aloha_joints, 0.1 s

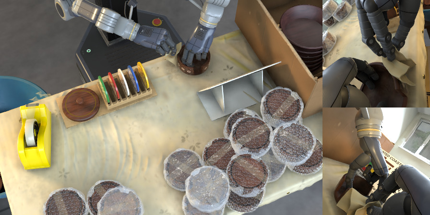R joints 68 6 -77 115 47 -52 -34, 474 -27 59, 42 44 -80, 61 52 60, 0, tips 15 35 124, 23 44 124, 6 46 125, -10 43 56, -22 42 51. L joints 1 35 -15 90 35 -94 -34, 507 36 25, 0 0 -100, -50 87 0, 39, tips 15 -28 121, 21 -87 124, 4 -76 126, -10 -37 59, -21 -37 55. Torso joints 424. Camera 1363 -508 1408, -46 22 -86, 46 89 -2
[0.017, 0.612, -0.268, 1.578, 0.602, -1.648, -0.593, 0.40, 0.015, -0.028, 0.121, 0.021, -0.087, 0.124, 0.004, -0.076, 0.126, -0.010, -0.037, 0.059, -0.021, -0.037, 0.055, 1.195, 0.108, -1.351, 2.004, 0.812, -0.903, -0.592, 0.00, 0.015, 0.035, 0.124, 0.023, 0.044, 0.124, 0.006, 0.046, 0.125, -0.010, 0.043, 0.056, -0.022, 0.042, 0.051, 0.424]

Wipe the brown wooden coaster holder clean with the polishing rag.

[0.015, 0.615, -0.269, 1.572, 0.601, -1.646, -0.593, 0.67, 0.014, -0.007, 0.124, 0.022, -0.092, 0.124, 0.003, -0.080, 0.125, -0.010, -0.037, 0.060, -0.021, -0.038, 0.054, 1.261, 0.009, -1.362, 1.970, 0.826, -0.930, -0.722, 0.00, 0.019, 0.067, 0.109, 0.018, 0.031, 0.117, 0.004, 0.031, 0.115, -0.011, 0.043, 0.056, -0.022, 0.042, 0.050, 0.424]
